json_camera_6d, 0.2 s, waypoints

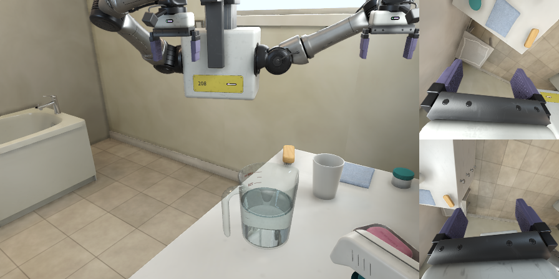R -87 -219 795, 3 92 40, -97 -7 25, 94. L 460 -226 796, 3 92 40, -97 -7 25, 94. Camera 461, -3 -92 -40
{"right": {"position": [-0.087, -0.219, 0.795], "rotation": [-0.253, 0.396, -0.883, -0.967, -0.071, 0.245], "gripper": 0.094}, "left": {"position": [0.460, -0.226, 0.796], "rotation": [-0.254, 0.396, -0.882, -0.967, -0.072, 0.246], "gripper": 0.094}}

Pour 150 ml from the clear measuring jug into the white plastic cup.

{"right": {"position": [-0.123, -0.222, 0.806], "rotation": [-0.269, 0.394, -0.879, -0.963, -0.077, 0.260], "gripper": 0.094}, "left": {"position": [0.423, -0.214, 0.771], "rotation": [-0.269, 0.395, -0.878, -0.962, -0.078, 0.260], "gripper": 0.094}}
